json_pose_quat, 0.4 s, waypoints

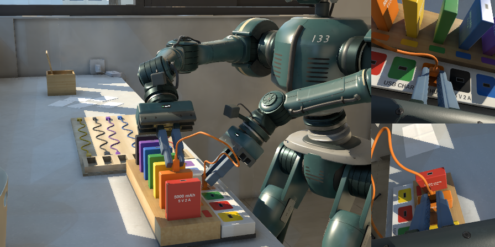R 664 112 133, 32 66 -68, 89 -45 -1, 12. L 531 75 54, 64 -32 -70, -45 -89 0, 15. Base. Camera 1244 783 431, -65 -72 -25, -74 67 1
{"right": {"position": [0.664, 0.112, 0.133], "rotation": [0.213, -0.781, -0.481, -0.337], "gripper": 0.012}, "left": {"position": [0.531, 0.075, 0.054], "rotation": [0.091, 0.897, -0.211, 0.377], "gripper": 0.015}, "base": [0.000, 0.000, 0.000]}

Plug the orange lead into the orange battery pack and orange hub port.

{"right": {"position": [0.664, 0.111, 0.130], "rotation": [0.211, -0.783, -0.481, -0.332], "gripper": 0.027}, "left": {"position": [0.531, 0.076, 0.053], "rotation": [0.093, 0.899, -0.211, 0.372], "gripper": 0.030}}
